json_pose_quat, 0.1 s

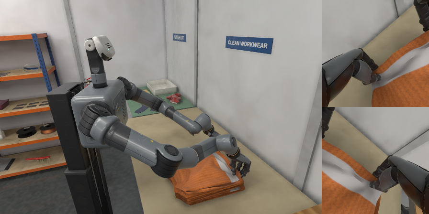R 684 -54 87, -9 -4 -100, 95 30 -10, 6, tips 16 30 124, 24 52 125, 6 54 126, -13 49 121. L 623 134 89, -10 -3 -99, -95 -28 11, 5, tips 16 -30 125, 24 -51 125, 6 -53 125, -13 -49 121. Base. Camera 358 -856 791, -4 92 -38, 100 2 -6
{"right": {"position": [0.684, -0.054, 0.087], "rotation": [0.024, -0.591, -0.805, 0.042], "gripper": 0.006, "thumb": [0.016, 0.030, 0.124], "index": [0.024, 0.052, 0.125], "middle": [0.006, 0.054, 0.126], "ring": [-0.013, 0.049, 0.121]}, "left": {"position": [0.623, 0.134, 0.089], "rotation": [0.042, 0.799, -0.599, -0.033], "gripper": 0.005, "thumb": [0.016, -0.030, 0.125], "index": [0.024, -0.051, 0.125], "middle": [0.006, -0.053, 0.125], "ring": [-0.013, -0.049, 0.121]}, "base": [0.000, 0.000, 0.000]}

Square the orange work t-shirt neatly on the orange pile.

{"right": {"position": [0.688, -0.053, 0.089], "rotation": [0.022, -0.592, -0.805, 0.037], "gripper": 0.000, "thumb": [0.018, 0.048, 0.120], "index": [0.023, 0.042, 0.122], "middle": [0.006, 0.048, 0.123], "ring": [-0.012, 0.048, 0.121]}, "left": {"position": [0.627, 0.135, 0.091], "rotation": [0.036, 0.799, -0.599, -0.026], "gripper": 0.000, "thumb": [0.018, -0.049, 0.120], "index": [0.023, -0.042, 0.122], "middle": [0.006, -0.048, 0.123], "ring": [-0.012, -0.048, 0.121]}}
